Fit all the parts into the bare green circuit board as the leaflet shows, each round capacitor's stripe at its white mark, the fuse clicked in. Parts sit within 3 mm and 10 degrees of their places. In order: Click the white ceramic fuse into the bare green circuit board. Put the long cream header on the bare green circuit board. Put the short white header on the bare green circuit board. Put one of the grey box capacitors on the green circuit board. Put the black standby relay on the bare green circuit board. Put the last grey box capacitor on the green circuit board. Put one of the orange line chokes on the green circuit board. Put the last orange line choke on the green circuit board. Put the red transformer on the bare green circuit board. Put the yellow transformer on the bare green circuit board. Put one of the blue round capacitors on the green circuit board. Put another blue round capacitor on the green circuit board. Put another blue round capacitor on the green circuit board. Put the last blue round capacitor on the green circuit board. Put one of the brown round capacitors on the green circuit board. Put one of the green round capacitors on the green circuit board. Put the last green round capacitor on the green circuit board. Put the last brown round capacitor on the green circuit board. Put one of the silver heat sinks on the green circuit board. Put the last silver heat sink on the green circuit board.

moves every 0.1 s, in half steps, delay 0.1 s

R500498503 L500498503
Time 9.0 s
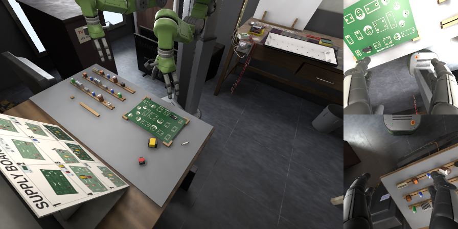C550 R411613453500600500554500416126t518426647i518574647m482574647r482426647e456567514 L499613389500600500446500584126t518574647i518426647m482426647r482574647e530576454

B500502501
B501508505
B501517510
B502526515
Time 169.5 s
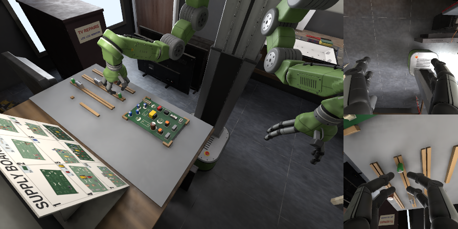C550 R441624394480595524424500435026t519479647i518521647m482520646r482479647e506589431 L610613315500600500418500557126t518574647i518426647m482426647r482574647e613576388

hold
hold
R501508501
R501518501
R501522501
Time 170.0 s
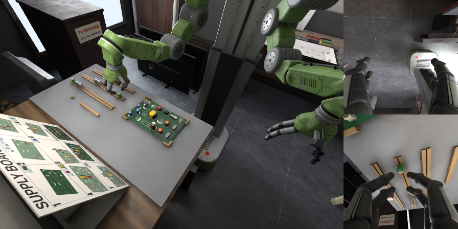C550 R441625393480595524424500435026t519479647i518521647m482520646r482479647e506589431 L610613315500600500418500557126t518574647i518426647m482426647r482574647e613576388

R501522501t500503500i500497500m500498500r500503500
R501516501t500505500i500495500m500496500r500505500
R501508501t500505500i500495500r500505500
Rt500505500i500495500m500496500r500505500
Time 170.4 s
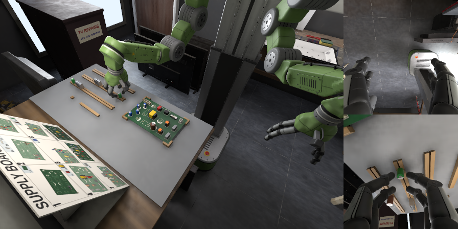C550 R441630393480595524424500435021t519482647i518519647m482519646r482481647e506591431 L610613315500600500418500557126t518574647i518426647m482426647r482574647e613576388

R501500501t500505500i500495500m500496500r500505500
Rt500505500i500495500m500496500r500505500
Rt499500500i500499500m500496500r500505500
Rt500499499m500496500r500505500
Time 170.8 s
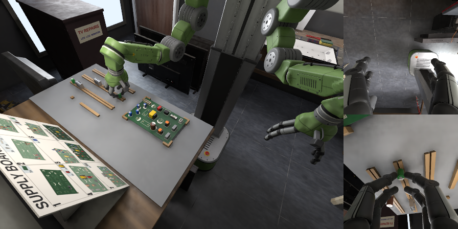C550 R441630393480595524424500435013t519486647i518515647m482514646r482487647e506592431 L610613315500600500418500557126t518574647i518426647m482426647r482574647e613576388

Rm500496500r500505500
Rm500496500r500505500
Rm500496500r500505500
Rm500496500r500503500
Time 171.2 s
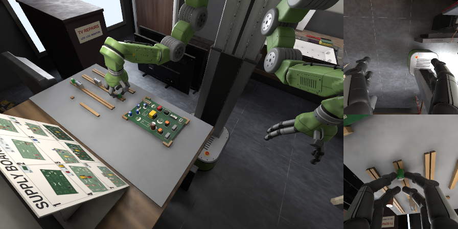C550 R441630393480595524424500435014t519485646i518515647m482510646r482493647e506592431 L610613315500600500418500557126t518574647i518426647m482426647r482574647e613576388

Rm500495500
Rt500505499i500491497m500493497r500508496
Rt500513495i500479491m500482490r500520489
Rt500520490i500469483m500472482r500530480
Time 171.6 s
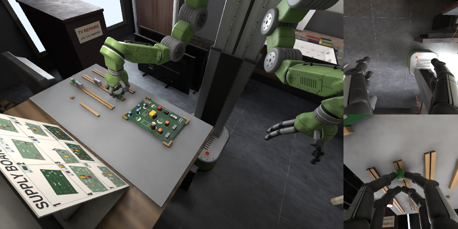C550 R441630393480595524424500435013t519485646i518514647m482507647r482494647e506592431 L610613315500600500418500557126t518574647i518426647m482426647r482574647e613576388

Rt500522489i500469482m500471481r500531479
R501492501i500469482m500471481
R504482502r500531480
R514470498m500471482
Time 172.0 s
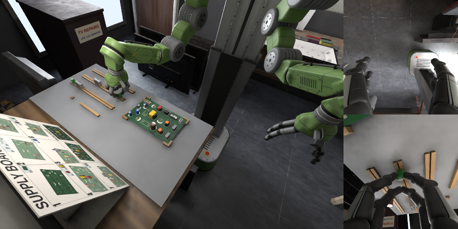C550 R441630393480595524424500435009t519487646i518512646m482506646r482496646e506592431 L610613315500600500418500557126t518574647i518426647m482426647r482574647e613576388

R527464494
R550472484
R575484476
R597494470
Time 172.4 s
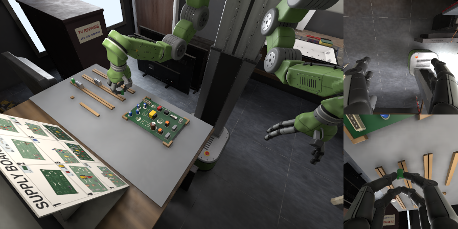C550 R447624392480595523424500435009t519487646i518512646m482506646r482496646e509589431 L610613315500600500418500557126t518574647i518426647m482426647r482574647e613576388

R611498465
R612500464
R607500466
R586502474
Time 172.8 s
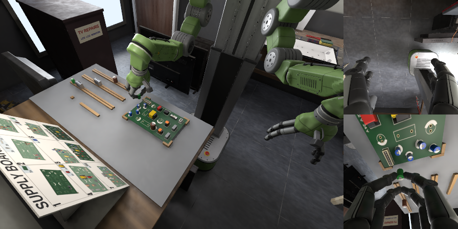C550 R469623384479595523424499435009t519487646i518512646m482506646r482496646e519585434 L610613315500600500418500557126t518574647i518426647m482426647r482574647e613576388

R561504481
R536510489
R517514495
R507516499
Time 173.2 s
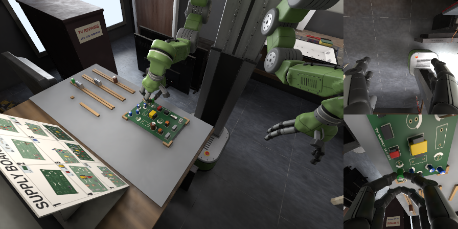C550 R483624380479595524424500435009t519487646i518512646m482506646r482496646e524583434 L610613315500600500418500557126t518574647i518426647m482426647r482574647e613576388

R501514501
R500508503
R500504503
hold
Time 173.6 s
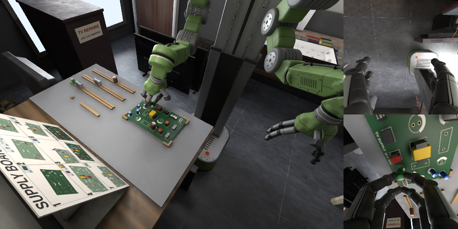C550 R484627379480595524424500435009t519487646i518512646m482506646r482496646e524585434 L610613315500600500418500557126t518574647i518426647m482426647r482574647e613576388

hold
hold
R500500503
R499504501
R500506500
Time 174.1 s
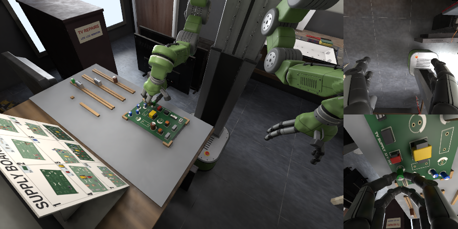C550 R484627379480595524424500435009t519487646i518512646m482506646r482496646e524585435 L610613315500600500418500557126t518574647i518426647m482426647r482574647e613576388

R500506500
R500506503
R500506503
R500506503
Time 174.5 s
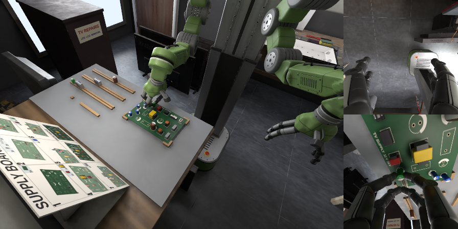C550 R484629379480595524424500435009t519487646i518512646m482506646r482496646e524587434 L610613315500600500418500557126t518574647i518426647m482426647r482574647e613576388

R501504501
hold
Rt500522489i500470483
R500500503
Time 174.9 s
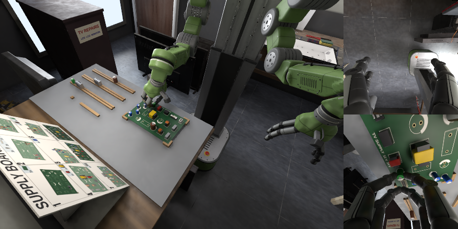C550 R484630379480595524424500435009t519487646i518512646m482506646r482496646e524587434 L610613315500600500418500557126t518574647i518426647m482426647r482574647e613576388

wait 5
R500500503
hold
hold
Rt500511495i500484493m500484492r500517491
Rt500499500i500499500m500499500r500501500
R500498503i500501500m500501500r500499500
Rt500499500i500501500m500501500r500499500
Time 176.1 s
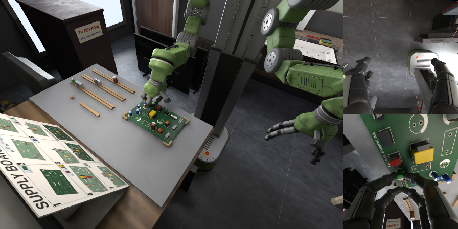C550 R484630379480595523424500435012t519485646i518513647m482507646r482495647e524587434 L610613315500600500418500557126t518574647i518426647m482426647r482574647e613576388

Rt500499499i500502499m500501499r500499499
Rt500498499i500502499m500502499r500498499
R500492503t500493500i500506500m500509500r500490500
R499482501t500496501i500503501m500508501
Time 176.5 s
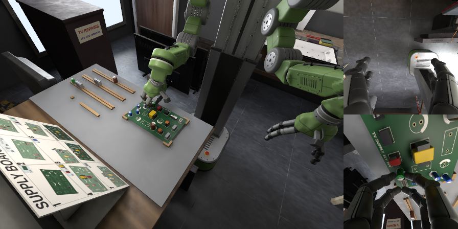C550 R484629379480595524424500435016t519483645i518515646m482509646r482493646e524587435 L610613315500600500418500557126t518574647i518426647m482426647r482574647e613576388

R497470503t500495501i500505501m500510501r500488501
R493464504t500498500i500503500r500492500
R481472509500498500500t500501500
R464486516t500501500
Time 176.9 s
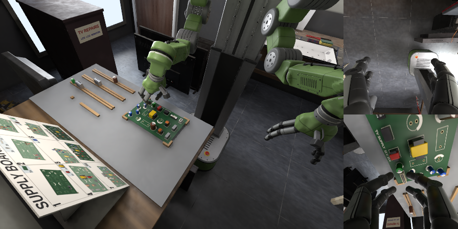C550 R483623379480595523424500435027t519478646i518520647m482520647r482481647e523583434 L610613315500600500418500557126t518574647i518426647m482426647r482574647e613576388

R441494524500496500500
R419498530500494500500
R400500536500492500500
R387498542501492501500
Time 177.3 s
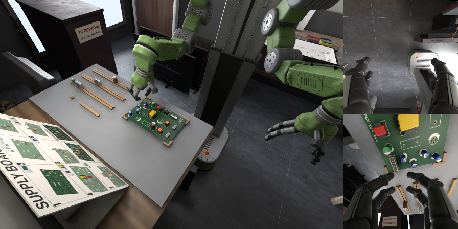C550 R469623384480595523426501432026t519479646i518521646m482521647r482479646e520583434 L610613315500600500418500557126t518574647i518426647m482426647r482574647e613576388

R378498547500492503500
R376498547499492501500
R373498547499490501500
R373498547500490503500
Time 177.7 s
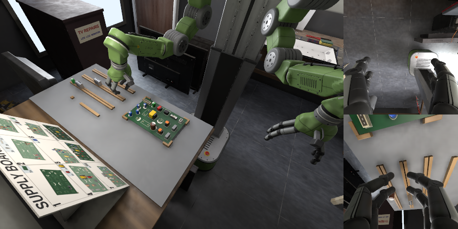C550 R442622393479595522430501428026t519479646i518521646m482521647r482479646e510585433 L610613315500600500418500557126t518574647i518426647m482426647r482574647e613576388

R374498548500490503500
R374496546500490503500
R374496546500490503500
R374498546500490503500
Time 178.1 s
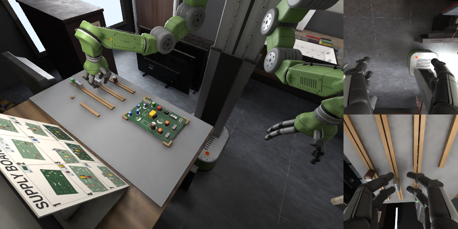C550 R415623403477595521435501424026t519479646i518521646m482521647r482479646e494582431 L610613315500600500418500557126t518574647i518426647m482426647r482574647e613576388

R377498546497490503500
R381496544497492503500
R395496538498492504500
R410496532498492504500
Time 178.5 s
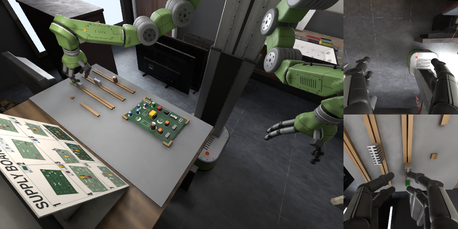C550 R389623412477595519440501420026t519479646i518521646m482521647r482479646e476573431 L609613316500600500418500557126t518574647i518426647m482426647r482574647e613576388

R435496523
R457496517500496503500
R478500509
R491502502
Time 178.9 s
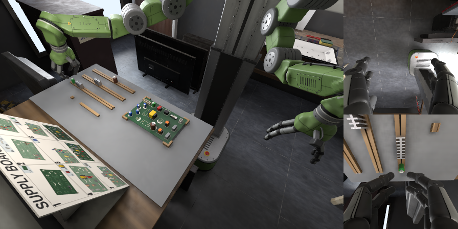C550 R376623417475595518443501418026t519479646i518521646m482521647r482479646e465562432 L609613316500600500418500557126t518574647i518426647m482426647r482574647e613576388

R497506500
R503508500
R503504500
R503500500
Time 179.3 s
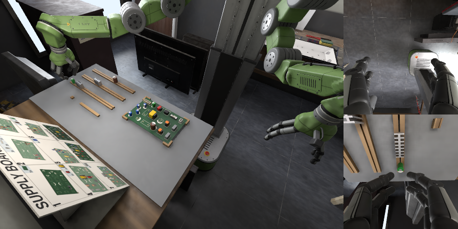C550 R375624417475595518443500418026t519479646i518521646m482521647r482479646e463561432 L609613316500600500418500557126t518574647i518426647m482426647r482574647e613576388

hold
hold
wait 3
R506496500
R506494500
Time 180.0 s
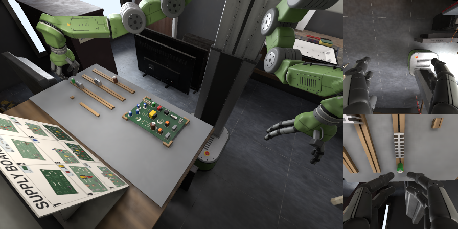C550 R375625417475595518443500418026t519479646i518521646m482521647r482479646e463561432 L609613316500600500418500557126t518574647i518426647m482426647r482574647e613576388

hold
hold
hold
R503508500
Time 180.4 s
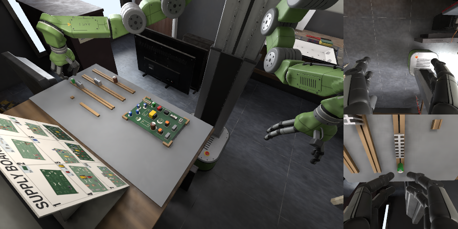C550 R375624417475595518443500418026t519479646i518521646m482521647r482479646e464561432 L609613316500600500418500557126t518574647i518426647m482426647r482574647e613576388

R503518500
R506522500
R504520502t500502500i500498500m500497500r500502500
R503514500t500504500i500495500m500495500r500504500
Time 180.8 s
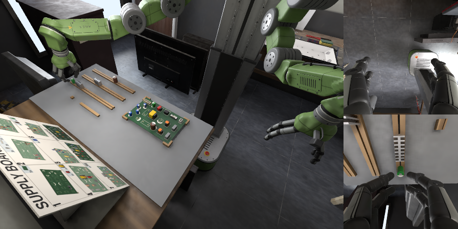C550 R375628417475595518443500418026t519479646i518521646m482521647r482479646e464561432 L609613316500600500418500557126t518574647i518426647m482426647r482574647e613576388

R501506501t500504500m500495500r500504500
Rt500504500i500495500m500495500r500504500
Rt500504500i500495500m500495500r500505500
Rt500504500i500495500m500495500
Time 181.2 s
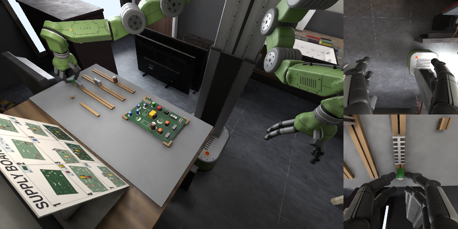C550 R375630417475595518443500418016t519484646i518516646m482515647r482484646e463561432 L609613316500600500418500557126t518574647i518426647m482426647r482574647e613576388

Rt500504500i500495500m500495500r500505500
Rt500499500i500500499m500495500r500505500
Ri500501499m500495500r500505500
Rm500495500r500505500
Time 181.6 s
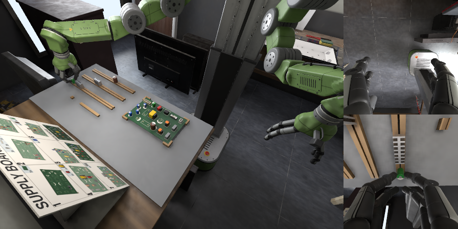C550 R375630417475595518443500418014t519484647i518515647m482509647r482489647e463561432 L609613316500600500418500557126t518574647i518426647m482426647r482574647e613576388

R503498500m500496500r500505500
Rm500497500r500505500
Rt500509497i500488496m500488494r500511495
Rt500503500i500498500m500498499r500503499
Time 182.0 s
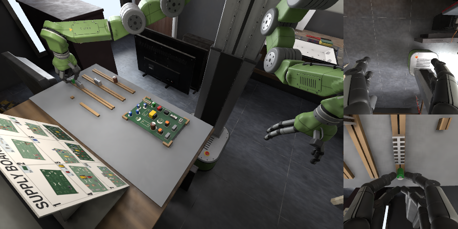C550 R375630417475595518443500418015t519484647i518515646m482506648r482493647e463561432 L609613316500600500418500557126t518574647i518426647m482426647r482574647e613576388

Rt500502499i500498499m500495498r500505498
Rt500510496i500486494m500483492r500517492
Rt500518491i500474487m500471483r500528484
Rt500521489i500470483m500467478r500532479
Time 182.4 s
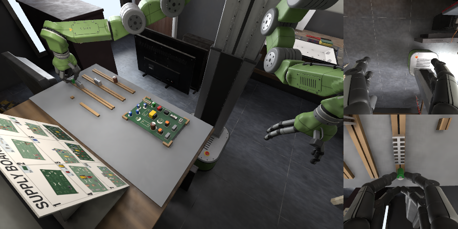C550 R375630417475595518443500418011t519486646i518513646m482505647r482494647e463561432 L609613316500600500418500557126t518574647i518426647m482426647r482574647e613576388

Ri500471484m500468479
R504490502
R506480500500498500500
R509462498500494500500
